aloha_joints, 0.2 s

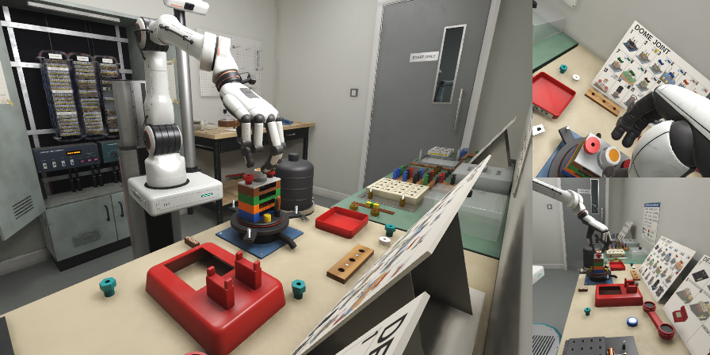R joints -1 -5 115 -3 40 -21, 594 51 201, -1 1 -100, 99 13 -1, 42, tips 21 35 176, 33 98 178, 9 98 178, -14 57 93, -30 55 85. Torso joints 465. Base. Camera 1123 -361 361, -74 61 -29, 63 77 1
[-0.024, -0.094, 2.000, -0.055, 0.700, -0.363, 0.30, 0.021, 0.035, 0.176, 0.033, 0.098, 0.178, 0.009, 0.098, 0.178, -0.014, 0.057, 0.093, -0.030, 0.055, 0.085, 0.465, 0.000, 0.000, 0.000]

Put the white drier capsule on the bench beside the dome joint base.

[-0.028, -0.091, 2.003, -0.062, 0.692, -0.361, 0.30, 0.021, 0.035, 0.177, 0.033, 0.098, 0.178, 0.009, 0.098, 0.178, -0.014, 0.057, 0.093, -0.030, 0.055, 0.084, 0.465, 0.000, 0.000, 0.000]
